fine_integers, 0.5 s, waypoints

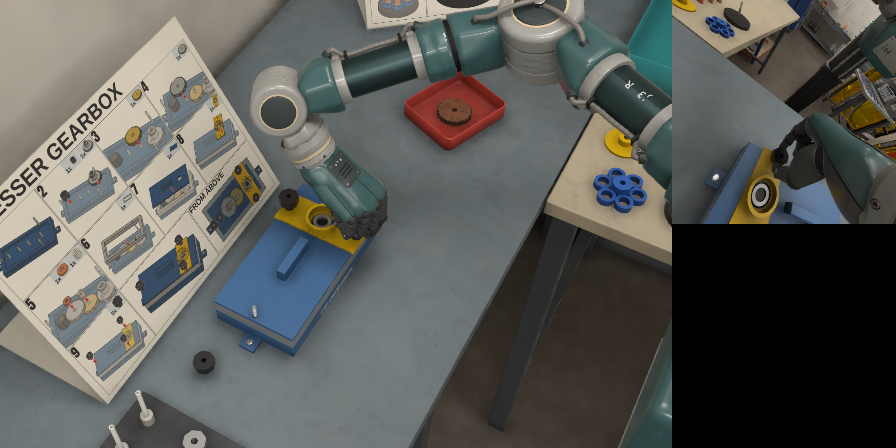R 513 -167 78, 0 1 -100, -100 2 0, 10, tips 15 29 124, 16 65 126, 7 43 71, -10 40 62, -21 39 56. Base. Camera 171 486 1043, 30 -53 -79, -87 -50 0
51318,-16690,7778,-21988,22327,59,1033,1481,2874,12405,1606,6494,12552,671,4320,7053,-971,3995,6233,-2075,3914,5645,0,0,0

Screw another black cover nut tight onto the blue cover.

51383,-16765,7784,-6883,30562,11,0,1683,4495,11942,1825,4773,11987,679,4329,6463,-961,4086,5675,-2102,4041,5249,5,-1,4
